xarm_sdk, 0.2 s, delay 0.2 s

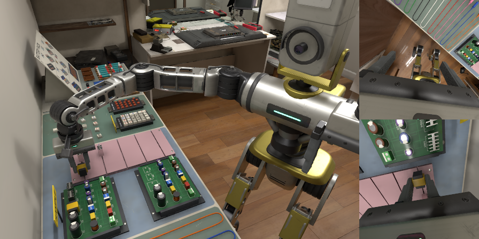R 506 -466 40, 0 0 -100, 91 -42 0, 29. L 361 180 327, 0 0 -100, 0 -100 0, 110. Base. Camera 742 162 639, -62 -54 -57, -66 75 0
right.set_servo_cartesian([505.8, -466.5, 40.2, -179.8, -0.1, 65.0])
right.set_gripper_position(223)
left.set_servo_cartesian([361.2, 179.8, 326.6, 179.9, 0.1, 0.1])
left.set_gripper_position(850)
base.move(0.0, 0.0, 0.0)

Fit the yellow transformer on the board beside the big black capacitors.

right.set_servo_cartesian([479.6, -417.7, 93.0, -179.8, -0.1, 65.0])
right.set_gripper_position(1)
left.set_servo_cartesian([360.7, 180.1, 326.9, 179.8, 0.0, 0.1])
base.move(-0.2, 0.0, 0.0)
